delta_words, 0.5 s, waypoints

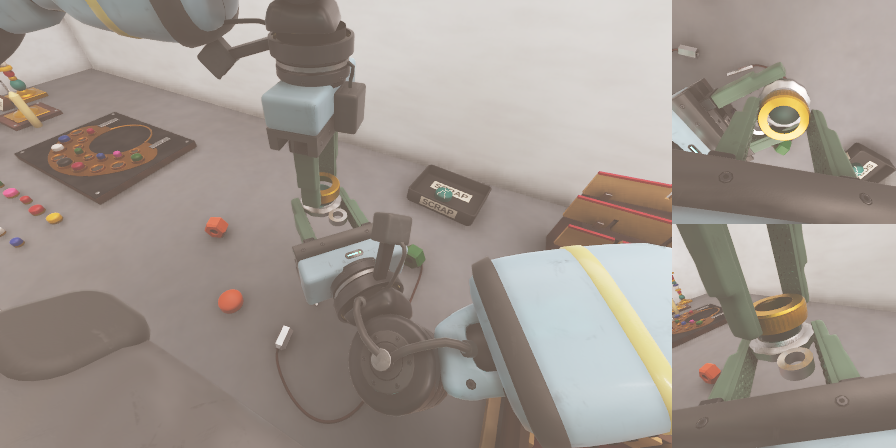R -20 248 268, -36 0 93, 93 -1 36, 50. L -19 210 265, 0 100 0, 32 0 95, 45. Base. Head 28 47. Camera 1152, 0 73 68, 100 0 0

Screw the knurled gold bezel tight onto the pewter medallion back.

R up 1 tipaway 0 close 15 L left 1 down 4 near 1 close 17 B500500500
